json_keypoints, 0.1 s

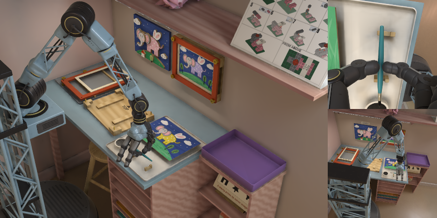R 387 -451 59, -7 -14 -99, -100 -4 8, 4, tips 0 -17 158, 30 115 164, 0 10 161, -30 115 164. Base. Camera -567 -1776 1482, 52 63 -58, 77 -64 0
{"arm": {"points": [395.1, -434.3, 177.3, 398.6, -450.6, 57.9, 374.8, -451.5, 59.7], "thumb": [0.0, -17.3, 158.5], "index": [30.3, 115.3, 164.2], "middle": [0.0, 9.8, 160.6], "ring": [-30.3, 115.3, 164.2]}, "base": [0.0, 0.0, 0.000]}

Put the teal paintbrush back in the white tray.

{"arm": {"points": [390.3, -444.1, 162.6, 387.7, -458.1, 43.0, 367.5, -457.8, 45.1], "thumb": [0.0, -16.3, 158.1], "index": [30.3, 114.9, 164.6], "middle": [0.0, 7.7, 159.6], "ring": [-30.3, 114.9, 164.6]}, "base": [-0.1, 0.0, 0.000]}
